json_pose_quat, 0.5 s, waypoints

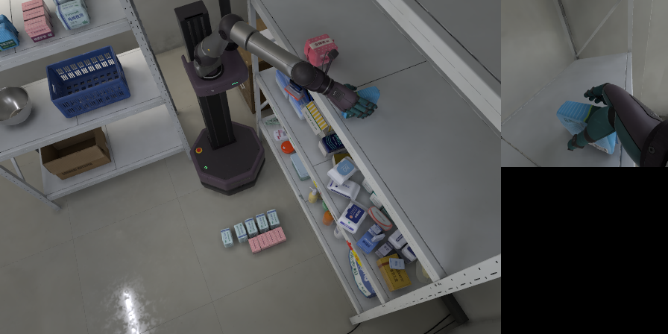R 704 399 1399, 0 81 -58, 99 7 10, 95, tips 15 -8 124, 21 102 125, 4 102 125, -12 102 121, -28 101 104. Camera 1296 -212 2365, -46 13 -88, 38 92 -6
{"arm": {"position": [0.704, 0.399, 1.399], "rotation": [0.301, -0.591, -0.666, -0.342], "gripper": 0.095, "thumb": [0.015, -0.008, 0.124], "index": [0.021, 0.102, 0.125], "middle": [0.004, 0.102, 0.125], "ring": [-0.012, 0.102, 0.121], "little": [-0.028, 0.101, 0.104]}}

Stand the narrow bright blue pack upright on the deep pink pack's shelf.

{"arm": {"position": [0.702, 0.354, 1.448], "rotation": [0.301, -0.596, -0.661, -0.343], "thumb": [0.015, -0.009, 0.124], "index": [0.021, 0.101, 0.126], "ring": [-0.013, 0.103, 0.121], "little": [-0.027, 0.101, 0.104]}}
